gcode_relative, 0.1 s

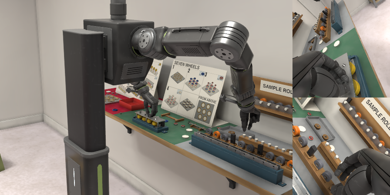R 402 -378 151, 0 0 -100, 96 29 0, 16, tips 12 25 104, 20 54 105, 5 54 106, -8 33 55, -18 33 50. L 343 174 66, -1 0 -100, -31 95 0, 2, tips 12 -32 104, 19 -46 104, 5 -46 105, -8 -33 50, -18 -33 45. Base. Camera -706 -1219 640, 57 78 -27, 81 -59 1

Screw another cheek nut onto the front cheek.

T1 G91 G1 X-0.2 Y-0.9 Z-0.2 A0.0 B0.0 C0.0 S16.4
T2 G91 G1 X-0.5 Y-1.1 Z0.5 A0.5 B0.0 C-9.0 S0.0
